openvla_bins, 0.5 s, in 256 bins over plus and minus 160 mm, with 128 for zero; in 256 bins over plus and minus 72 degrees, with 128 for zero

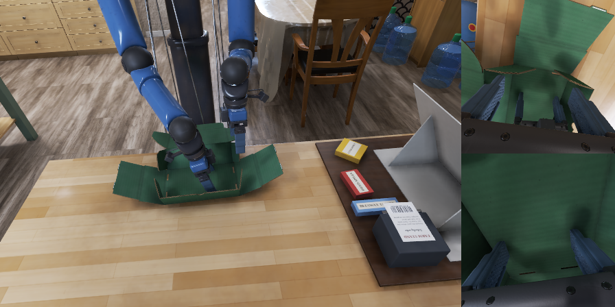R -66 85 930, 30 68 67, -13 -66 74, 90. L 21 -42 883, 5 81 58, 15 57 -81, 94. Base. Camera 705, -4 -74 -67

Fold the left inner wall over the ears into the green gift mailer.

128 128 128 128 128 128 246 125 151 147 128 133 130 255 128 128 128
